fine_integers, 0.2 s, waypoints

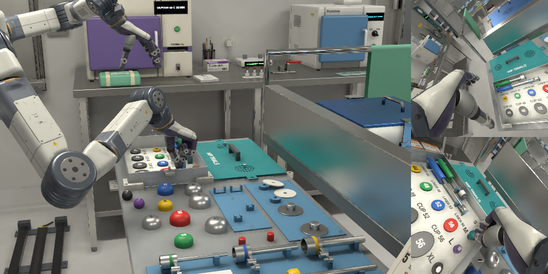R 523 -237 52, 1 0 -100, 98 18 1, 0, tips 15 41 124, 18 52 126, 6 44 69, -10 41 61, -22 40 55. L 519 32 293, 0 0 -100, -100 0 0, 96, tips 15 12 123, 21 -106 124, 4 -106 125, -13 -107 122, -28 -104 102. Base. Camera -30 -1433 526, 45 85 -29, 88 -47 -1
52289,-23673,5205,20147,24045,52,0,1464,4097,12401,1759,5159,12551,638,4377,6893,-984,4112,6097,-2151,4042,5534,51877,3187,29336,22228,-22197,26,9600,1507,1196,12310,2110,-10564,12424,397,-10618,12530,-1254,-10691,12154,-2814,-10436,10223,0,0,0

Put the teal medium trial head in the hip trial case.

52214,-23642,5229,20167,24089,-5,0,1570,4986,12163,1848,4454,12279,640,4379,6916,-991,4123,6102,-2113,4035,5489,52003,3144,29305,22225,-22189,16,9600,1502,1196,12309,2112,-10564,12424,396,-10618,12530,-1257,-10691,12154,-2816,-10435,10223,-1,-2,0
